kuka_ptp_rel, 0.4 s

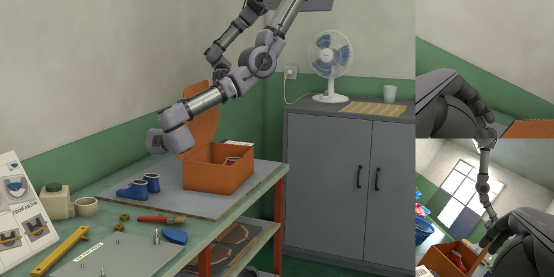R joints -44 63 86 152 -74 -132, 143 -374 270, 12 62 -78, 20 75 63, 52, tips 15 13 124, 24 80 125, 5 80 125, -14 80 121, -35 80 110. L joints 29 12 39 87 -83 -36, 479 144 226, -43 -82 -38, -88 47 -4, 6, tips 15 -37 124, 21 -57 126, 5 -57 125, -12 -58 122, -30 -58 110. Torso joints 758. Base. Camera 720 1814 686, -21 -94 -26, -97 22 -1

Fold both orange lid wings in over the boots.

R: PTP_REL {A1 7.87, A2 -12.71, A3 -7.71, A4 -0.35, A5 -7.91, A6 0.06}
R: GRIP(34.2)
R: SET_thumb({thumb_x 0.0, thumb_y 11.1, thumb_z 0.0})
R: SET_index({index_x -1.1, index_y -10.5, index_z 0.1})
R: SET_middle({middle_x 0.0, middle_y -9.7, middle_z 0.0})
R: SET_ring({ring_x 1.2, ring_y -9.3, ring_z 0.5})
R: SET_little({little_x 1.7, little_y -8.9, little_z 0.0})
L: PTP_REL {A1 0.51, A2 -0.34, A3 -0.79, A4 -0.44, A5 -0.23, A6 -0.39}
L: GRIP(5.4)
